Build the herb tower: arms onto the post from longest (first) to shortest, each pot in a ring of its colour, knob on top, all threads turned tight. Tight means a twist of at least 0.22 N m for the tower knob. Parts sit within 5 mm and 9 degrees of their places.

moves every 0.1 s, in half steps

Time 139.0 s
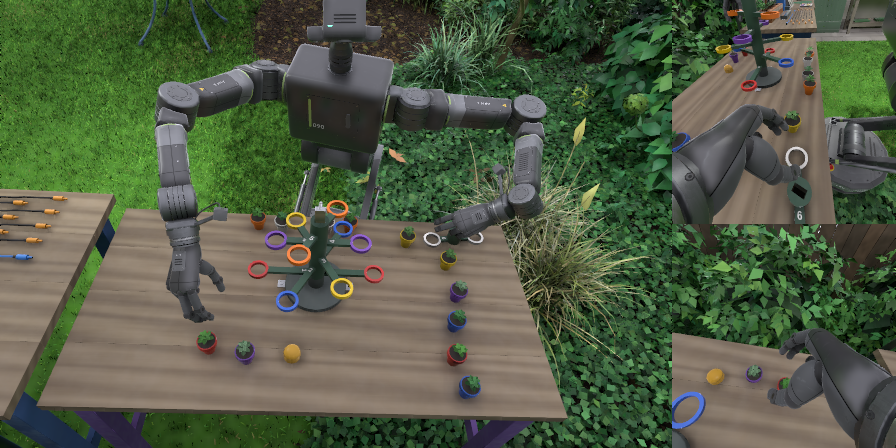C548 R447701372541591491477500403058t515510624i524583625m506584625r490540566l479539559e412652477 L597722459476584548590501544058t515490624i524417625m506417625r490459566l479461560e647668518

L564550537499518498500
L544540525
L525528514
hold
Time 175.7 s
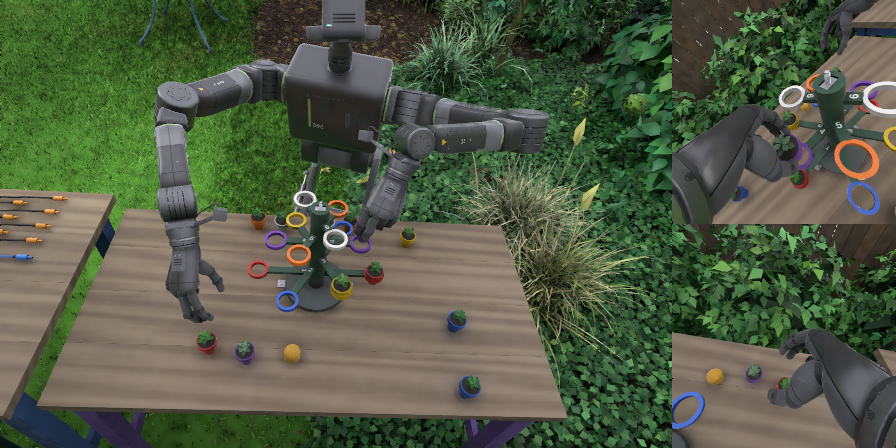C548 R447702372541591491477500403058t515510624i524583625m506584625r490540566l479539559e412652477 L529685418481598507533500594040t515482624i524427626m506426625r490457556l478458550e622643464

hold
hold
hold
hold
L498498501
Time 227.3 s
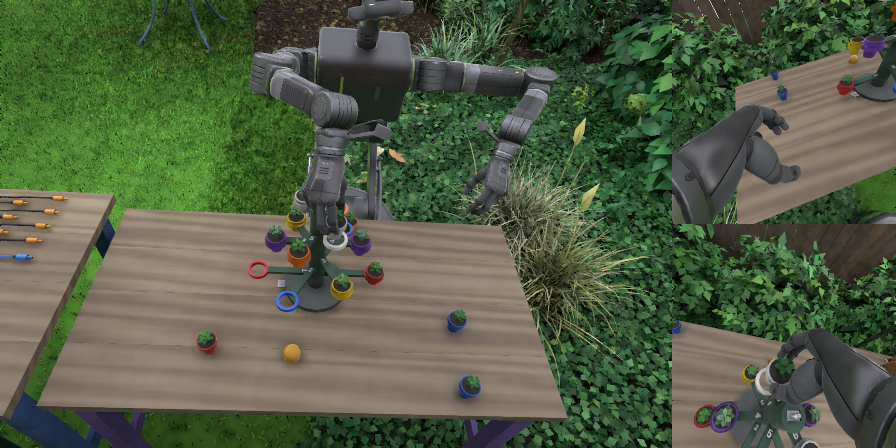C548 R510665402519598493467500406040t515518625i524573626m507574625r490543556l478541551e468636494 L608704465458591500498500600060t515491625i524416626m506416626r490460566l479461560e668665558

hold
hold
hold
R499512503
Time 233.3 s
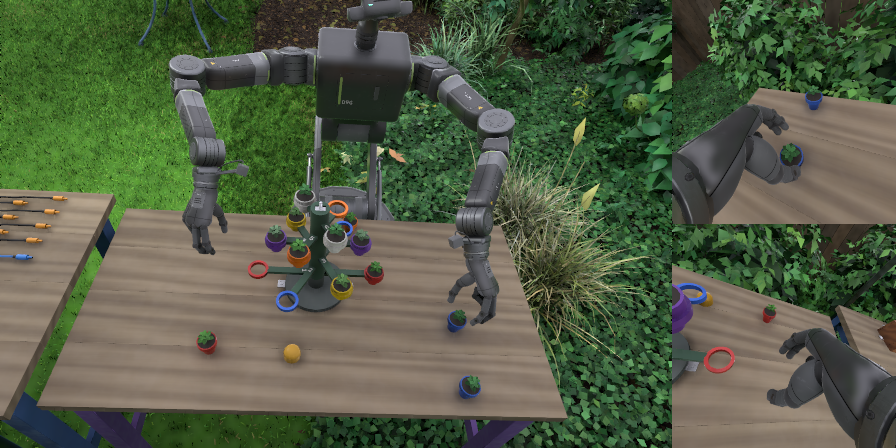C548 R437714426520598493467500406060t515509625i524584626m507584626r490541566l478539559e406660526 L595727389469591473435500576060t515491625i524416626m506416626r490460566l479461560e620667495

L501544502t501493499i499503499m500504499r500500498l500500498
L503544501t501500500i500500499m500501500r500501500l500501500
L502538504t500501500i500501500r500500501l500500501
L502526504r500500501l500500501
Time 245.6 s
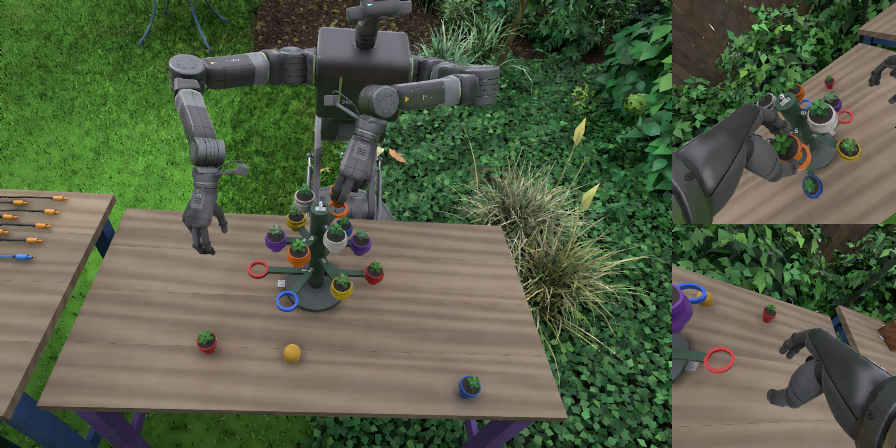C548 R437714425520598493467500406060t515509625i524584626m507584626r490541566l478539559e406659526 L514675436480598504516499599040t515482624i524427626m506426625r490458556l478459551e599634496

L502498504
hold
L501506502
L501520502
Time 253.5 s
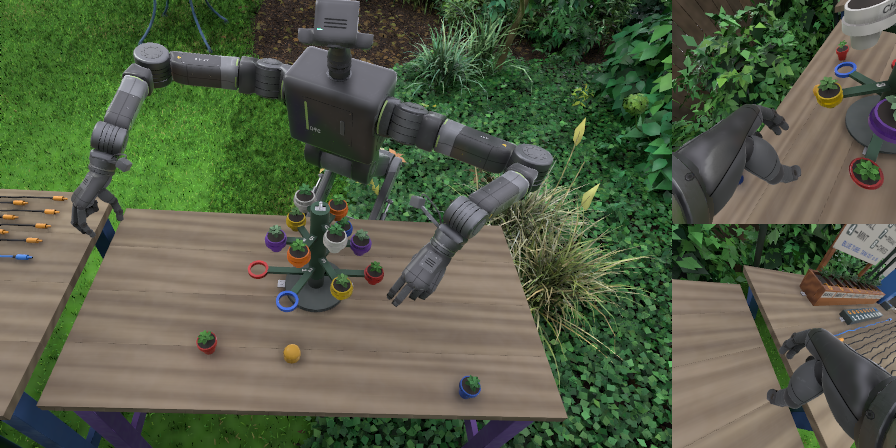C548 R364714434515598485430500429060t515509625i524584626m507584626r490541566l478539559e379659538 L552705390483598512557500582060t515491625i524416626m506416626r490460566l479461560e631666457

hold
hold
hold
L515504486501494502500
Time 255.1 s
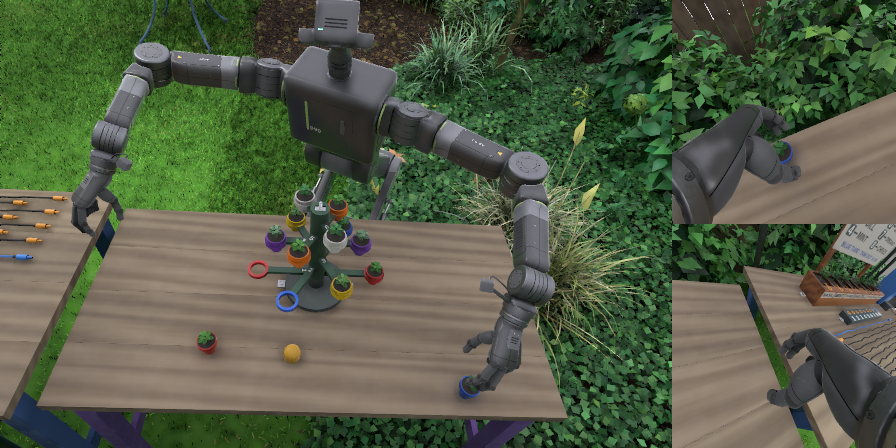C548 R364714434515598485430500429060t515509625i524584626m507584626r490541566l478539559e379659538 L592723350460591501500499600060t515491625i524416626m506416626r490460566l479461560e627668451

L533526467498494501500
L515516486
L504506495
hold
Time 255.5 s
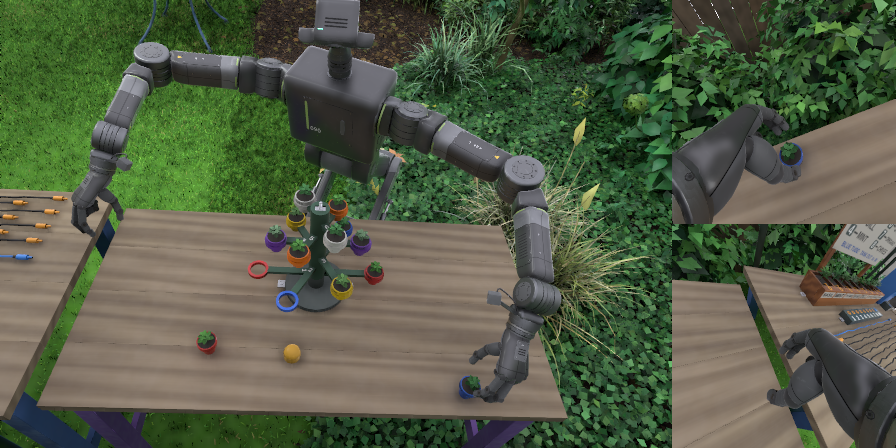C548 R364714434515598485430500429060t515509625i524584626m507584626r490541566l478539559e379659538 L595727347459591500499500600060t515491625i524416626m506416626r490460566l479461560e624668447

hold
L500512500t500498500i499502500m500502500
L503528496i499501500
L503542496t500493499i499503499m500504499r500500498l500500498
L501542497t500500499i500500499m500501500r500500501l501500500
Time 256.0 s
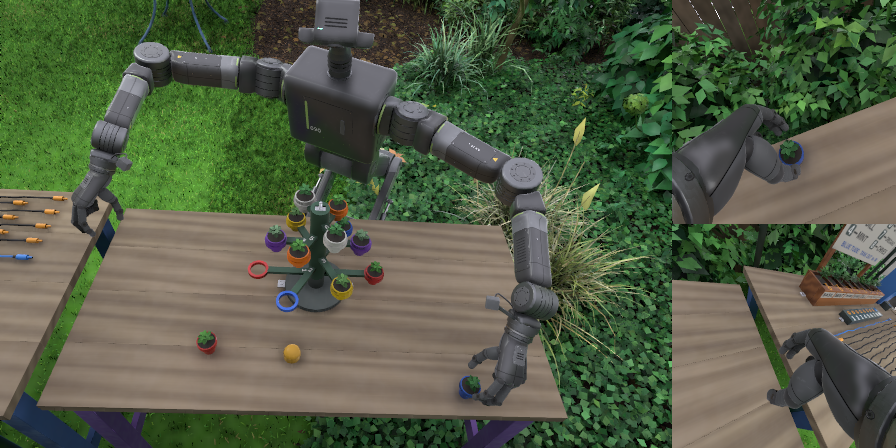C548 R364714434515598485430500429060t515509625i524584626m507584626r490541566l478539559e379659538 L595732346459591500499500600055t515488624i523418626m506418625r490460565l479461559e623670446

L500534500t500496500i500503500m500503500r499500500
L501526502t500501500i501500500m500499500r500500501l500500501
hold
L499504503t500502500i500499500
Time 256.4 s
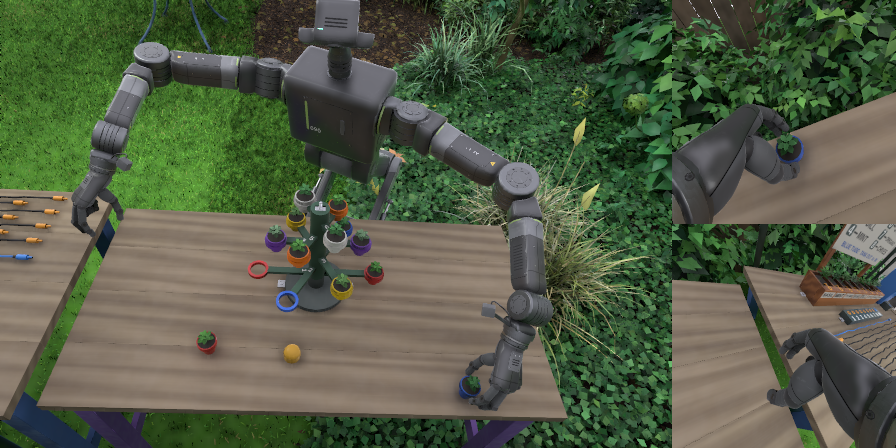C548 R364714434515598485430500429060t515509625i524584626m507584626r490541566l478539559e379659538 L595737346459591500499500600053t515487624i524419625m506419625r490460566l479461560e622672445

hold
hold
hold
Lt500494500i500505500m500505500
L499498503
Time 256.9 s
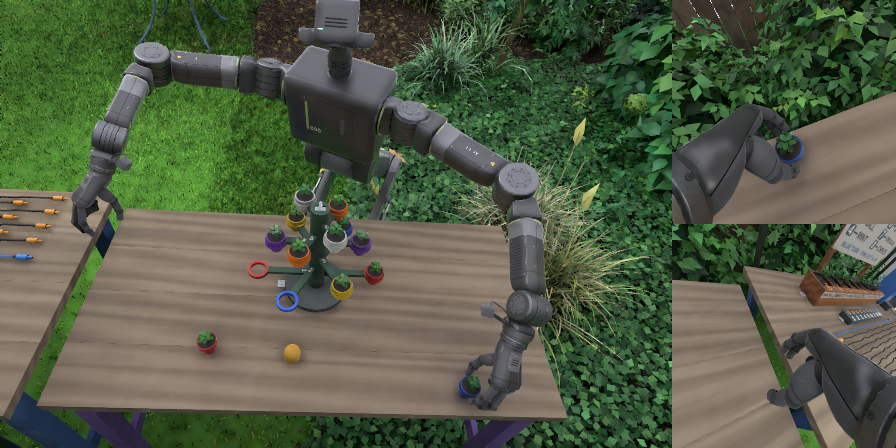C548 R364714434515598485430500429060t515509625i524584626m507584626r490541566l478539559e379659538 L595738346459591500499500600052t515487624i524419625m506419625r490460566l478461560e622672445

Li500505500m500505500
Lt500496500i500505500m500505500
Li500505500m500505500
Lt500501500i500499500m500501500
Lt500496500i500501500
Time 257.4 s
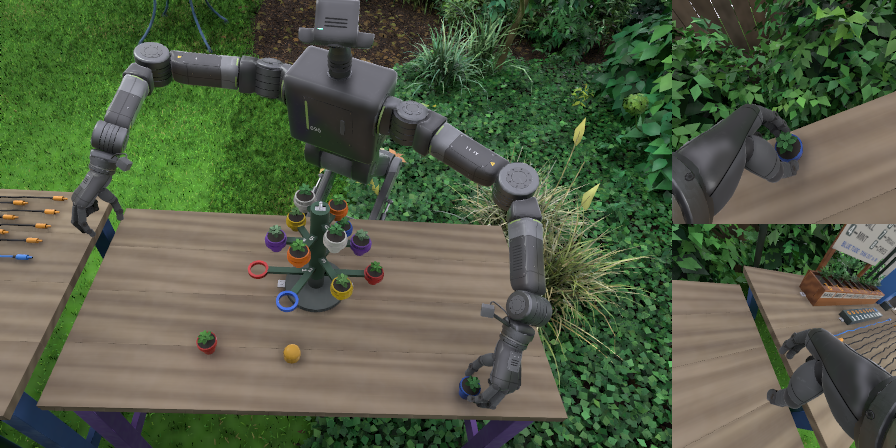C548 R364714434515598485430500429060t515509625i524584626m507584626r490541566l478539559e379659538 L595738346459591500499500600044t515484624i524424625m506425625r490460566l478461560e622672445

Lt501491499i500503499m500502499r500500497l500499498
Lt501488498i499506499m500505499l501500497
L500494500r500500497l501499497
L501476502t500489498i499507499m500506498r500500497l501499498
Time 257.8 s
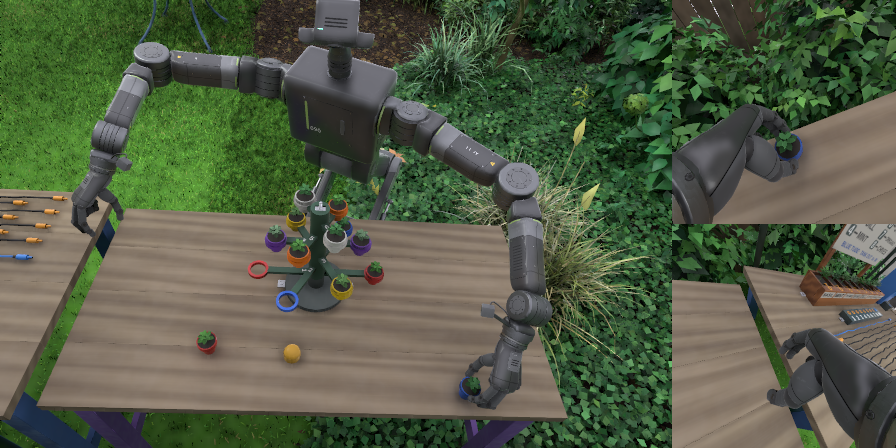C548 R364714434515598485430500429060t515509625i524584626m507584626r490541566l478539559e379659538 L595738346459591500499500600041t515481624i523425625m506425625r490460563l479460557e622672445

L495456503500504500500r500500497l501500498
L470444511500514500500r500500497l500500498
L438440519500526500500m500505499r500500497l500500498
L412444525500534500500e495480494
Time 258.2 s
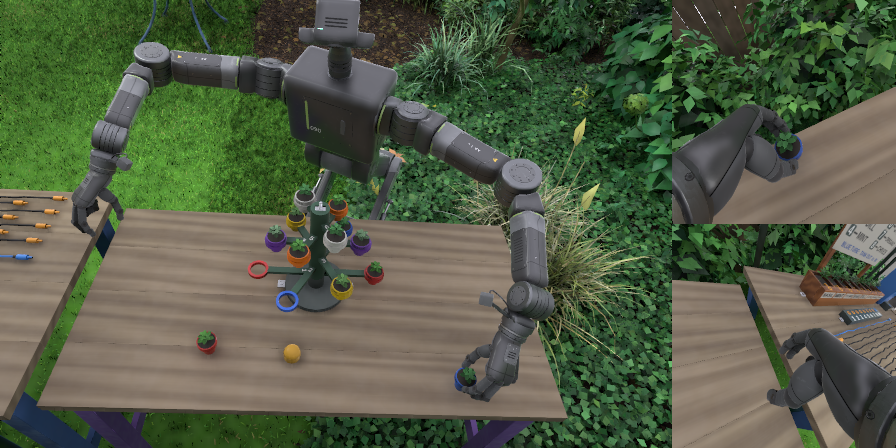C548 R364714434515598485430500429060t515509625i524584626m507584626r490541566l478539559e379659538 L588728348460591504510500599041t515481624i523425625m506426625r490460559l479460554e623669446

L399450527500540500500r500499498l500499498
L397456528500542500500
L398458530500542500500
L404460527500540500500r499499499l500499498
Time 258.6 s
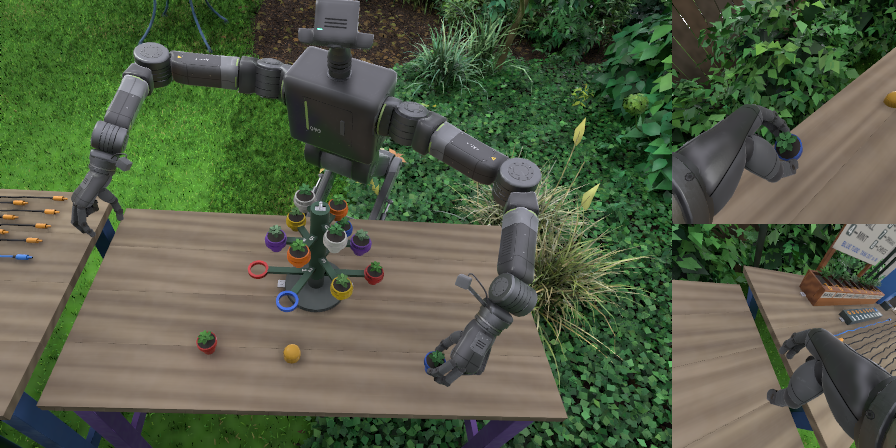C548 R364714434515598485430500429060t515509625i524584626m507584626r490541566l478539559e379659538 L569720353462592515536500593041t515481624i523425625m506426625r490459557l478459552e620667443

L404460527500542500500
L406462526500542500500
L408464527500542500500r500499499e458486467
L408466527500540500500
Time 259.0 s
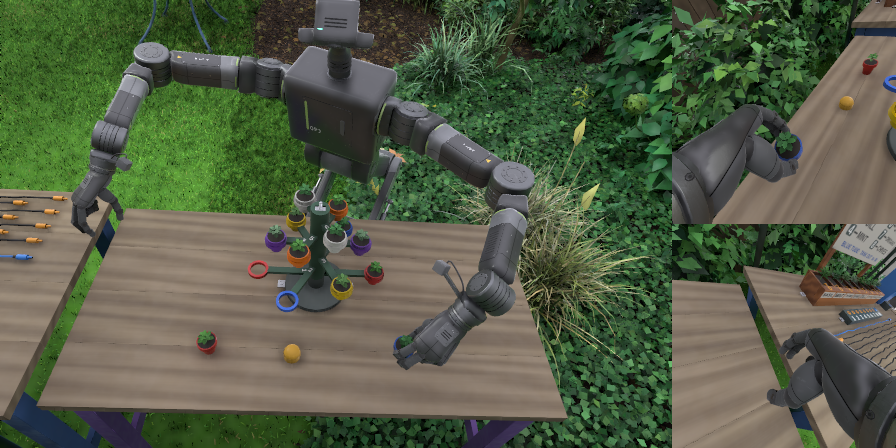C548 R364714434515598485430500429060t515509625i524584626m507584626r490541566l478539559e379659538 L551714358468592524560500580041t515481624i523425625m506426625r490458556l478458551e614665437

L408466527501540502500
L409470529501540502500
L411472528500540500500
L410472531500540500500e440488466
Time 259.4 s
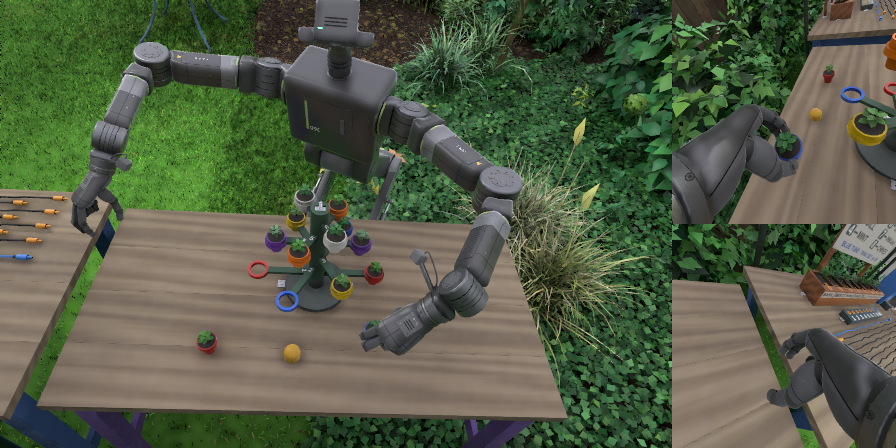C548 R364714434515598485430500429060t515509625i524584626m507584626r490541566l478539559e379659538 L534708363476592532579500561041t515481624i523425625m506426625r490458556l478458551e604664430

L406472532500542500500e430486464
L406476535500540500500e426490466
L402476537500542500500e418494468
L400484542500540500500e418498472
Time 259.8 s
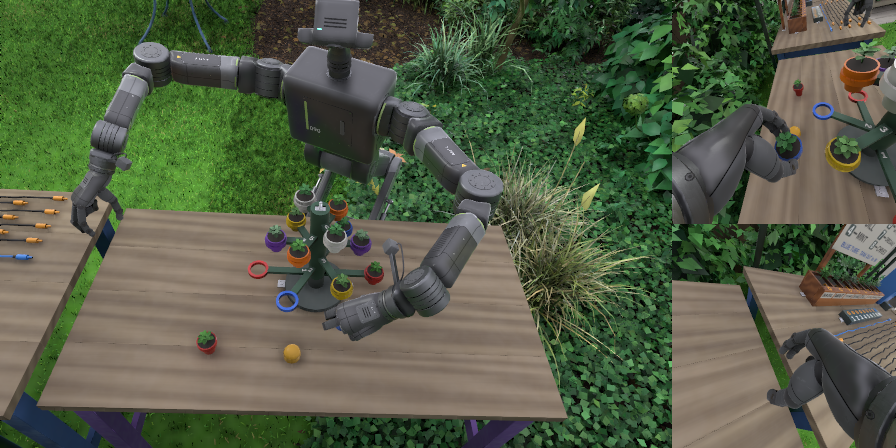C548 R364714434515598485430500429060t515509625i524584626m507584626r490541566l478539559e379659538 L516704370485591538593500537041t515481624i523425625m506426625r490458556l478458551e591661424

L399488545500540500500e412498473
L396492551500540500500e410500479
L400500554500540500500e408502482
L405508556500536500500e415508488
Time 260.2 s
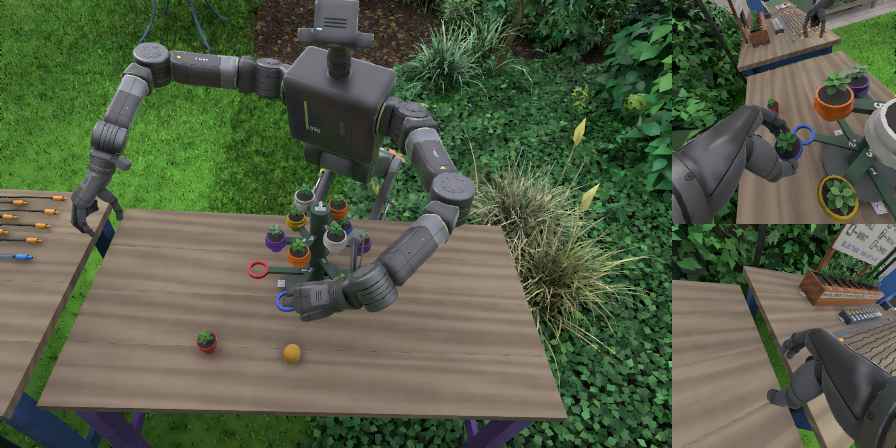C548 R364714434515598485430500429060t515509625i524584626m507584626r490541566l478539559e379659538 L497703379496591540599499511041t515481624i523425625m506426625r490458556l478458551e574661419

L417514552501528502500e428510492
L437514544501516502500
L458512533
L481508519
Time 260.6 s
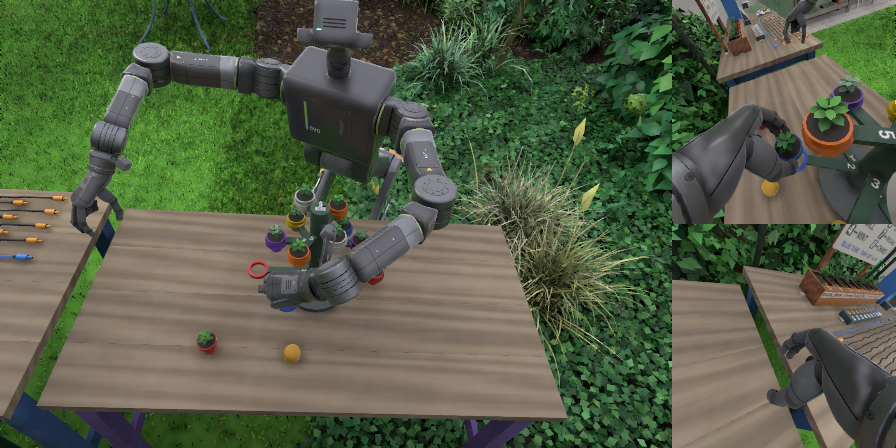C548 R364714434515598485430500429060t515509625i524584626m507584626r490541566l478539559e379659538 L485706387500591541600500501041t515481624i523425625m506426625r490458556l478458551e565663418

L494502510
hold
L503498501
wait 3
L505500502
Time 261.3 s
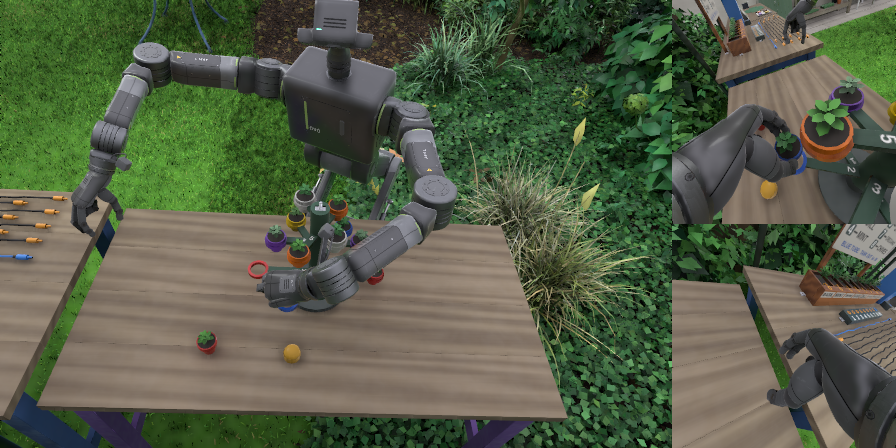C548 R364714434515598485430500429060t515509625i524584626m507584626r490541566l478539559e379659538 L484707387499591541600500501041t515481624i523425625m506426625r490458556l478458551e565663418

hold
hold
hold
L507510501
L509524500
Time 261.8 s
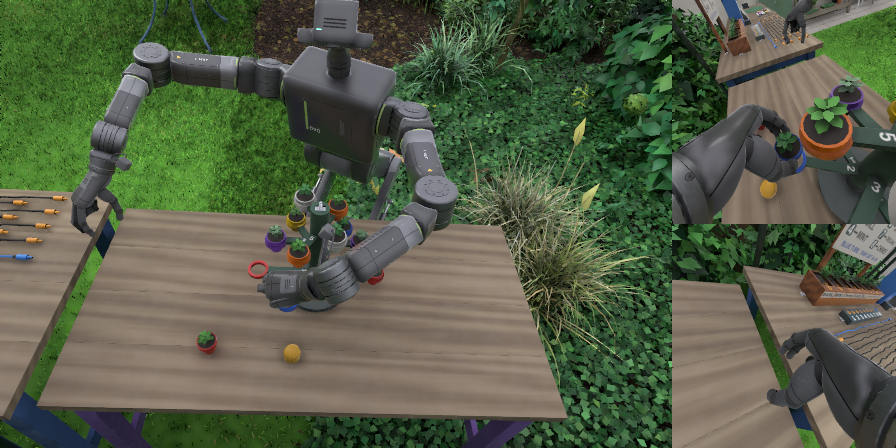C548 R364714434515598485430500429060t515509625i524584626m507584626r490541566l478539559e379659538 L485707387499591541600500501041t515481624i523425625m506426625r490458556l478458551e565663418

L509538500
L504540500500502500500
L503536501
L501524502
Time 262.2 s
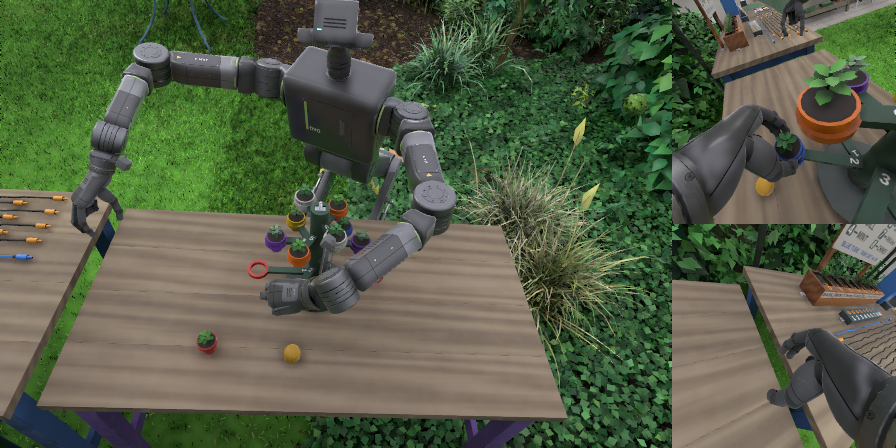C548 R364714434515598485430500429060t515509625i524584626m507584626r490541566l478539559e379659538 L486715387500591541600500501041t515481624i523425625m506426625r490458556l478458551e565668418

L502512504
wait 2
L503498501
hold
Lt500494500i500503500m500503500
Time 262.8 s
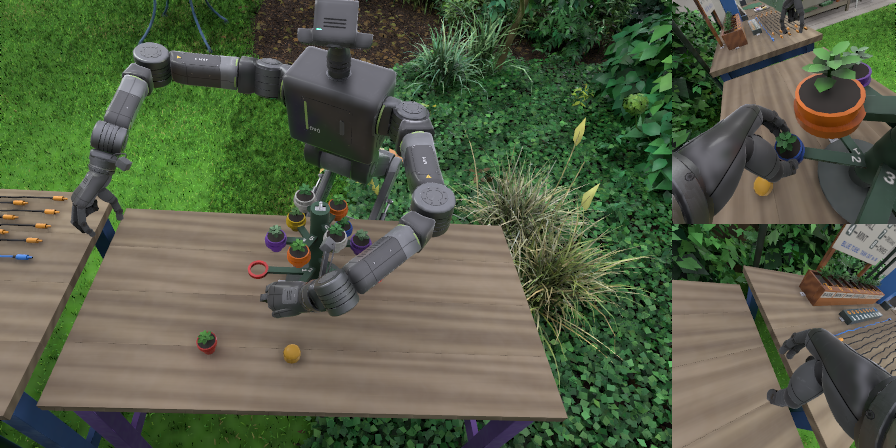C548 R364714434515598485430500429060t515509625i524584626m507584626r490541566l478539559e379659538 L486717387500591541600500501041t515481624i523425625m506426625r490458556l478458551e565669418

Lt501500500i500501500m500501500
L503500501t500501500i500499500m500499500
Lt500501500i500498500m500498500
Lt500501500i500497500m500497500
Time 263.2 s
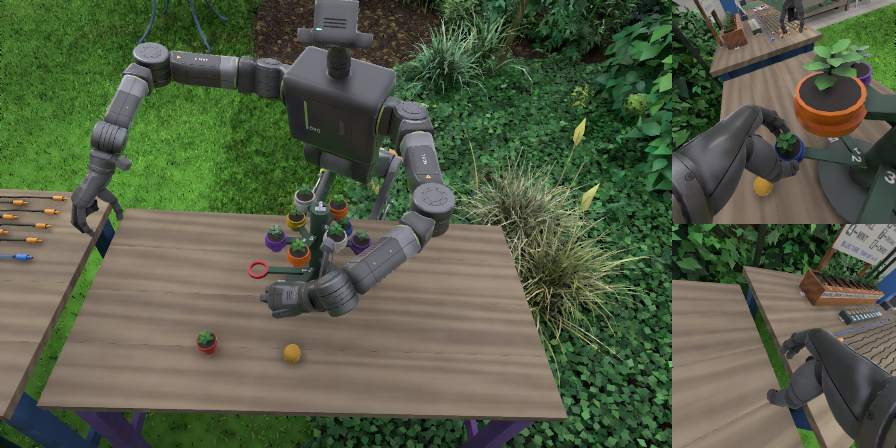C548 R364714434515598485430500429060t515509625i524584626m507584626r490541566l478539559e379659538 L486717387500591541600500501044t515484624i524424625m506424625r490458556l478458551e565669418

Lt500502500i500497500m500497500
Lt500507500i500493500m500493500r500500503l500501503
Lr500501504
Lr500503504l501502506
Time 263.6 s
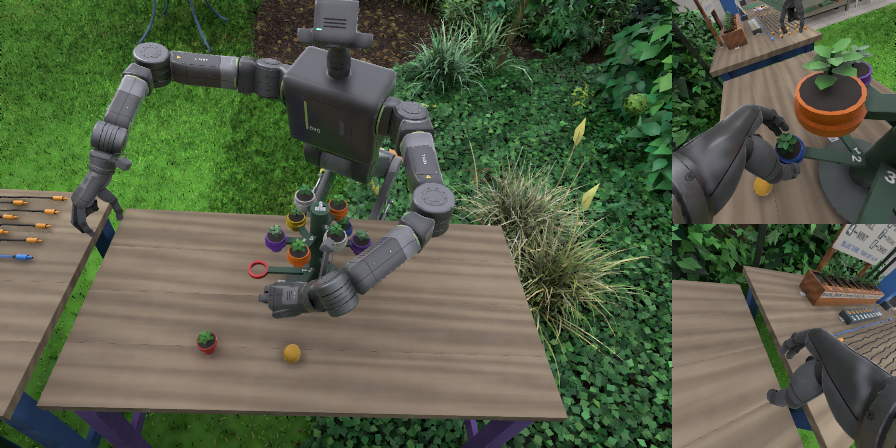C548 R364714434515598485430500429060t515509625i524584626m507584626r490541566l478539559e379659538 L486717387500591541600500501056t515489624i524417625m506418625r490458559l478459553e565669418

Lm500498500r500501505l500501503
L500494500r500501504l501502503
L499482489r500499503l501501503
L502466477r500500502
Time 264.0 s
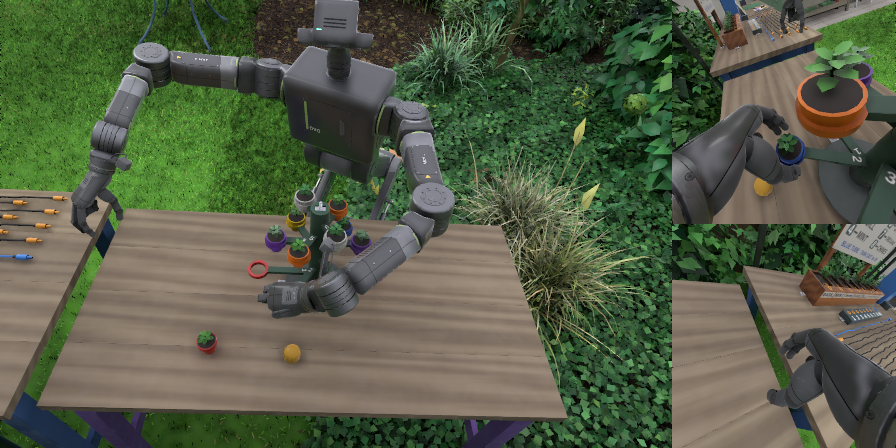C548 R364714434515598485430500429060t515509625i524584626m507584626r490541566l478539559e379659538 L486717386500591541600500501059t515491624i524416625m506416625r490460564l479461558e564669418

L522450464r500500502e476474501
L550444461l500500501
L580448468
L602460479
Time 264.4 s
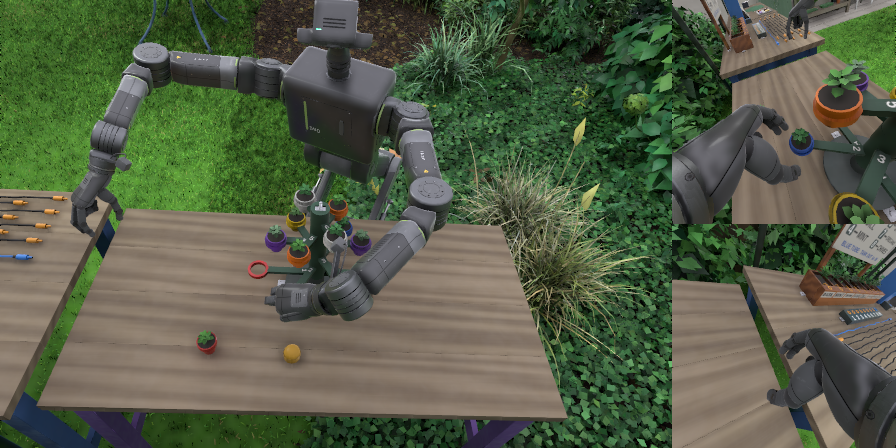C548 R364714434515598485430500429060t515509625i524584626m507584626r490541566l478539559e379659538 L493707379500591541600500501060t515491624i524416625m506416625r490460566l479461559e564664418

L616470490
L620478497e582488512
L620484501
L619488504
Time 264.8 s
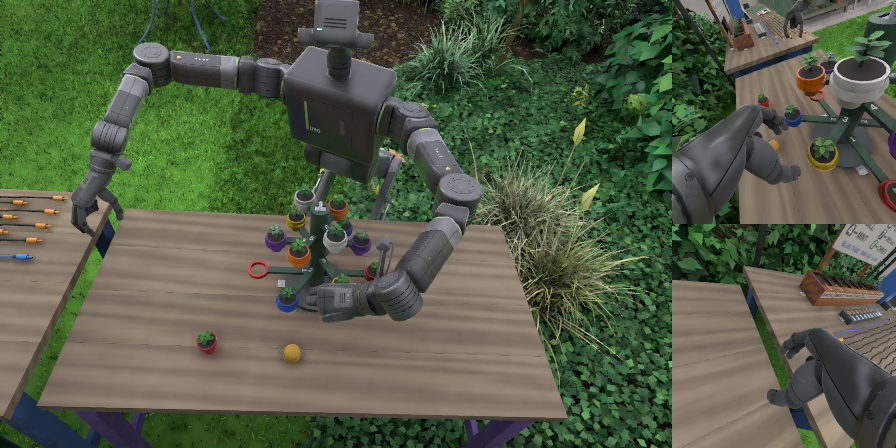C548 R364714434515598485430500429060t515509625i524584626m507584626r490541566l478539559e379659538 L515703378500591541600500501060t515491624i524416625m506416625r490460566l479461559e580662421

L620490506
L620492510
L617494514e572498530
L615498517
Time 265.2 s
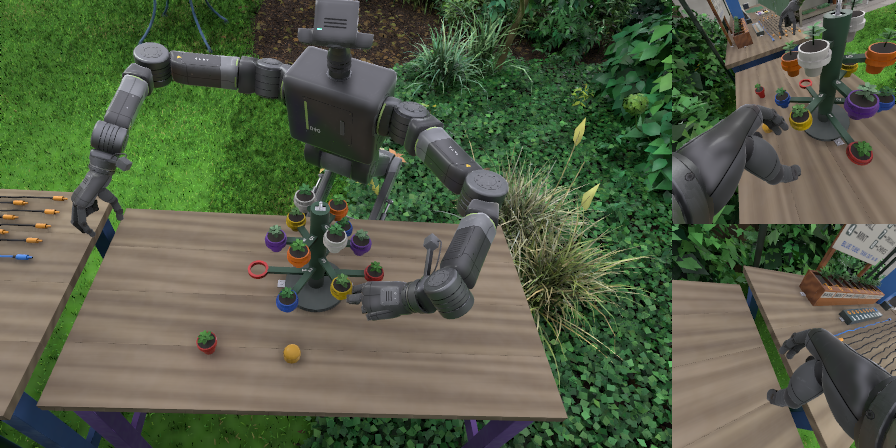C548 R364714434515598485430500429060t515509625i524584626m507584626r490541566l478539559e379659538 L538701379500591541600500501060t515491624i524416625m506416625r490460566l479461559e596662426

L603502526
L585508535
L547514539
L512516537
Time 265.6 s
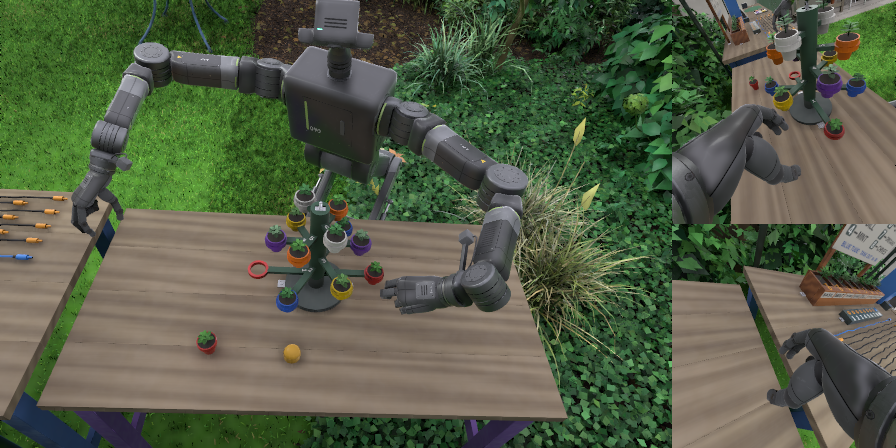C548 R364714434515598485430500429060t515509625i524584626m507584626r490541566l478539559e379659538 L554703385500591541600500501060t515491624i524416625m506416625r490460566l479461559e608664433

L492510524
hold
hold
hold
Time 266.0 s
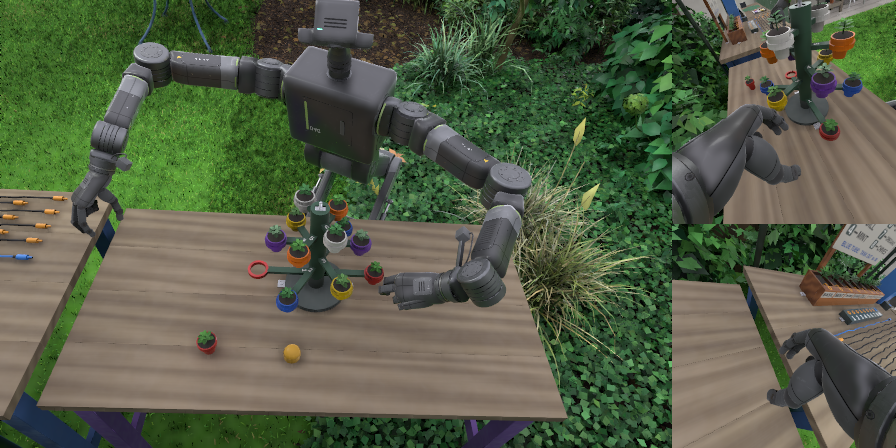C548 R364714434515598485430500429060t515509625i524584626m507584626r490541566l478539559e379659538 L553705388500591541600500501060t515491624i524416625m506416625r490460566l479461559e610664434

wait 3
L498498501
hold
hold
L499496503
hold
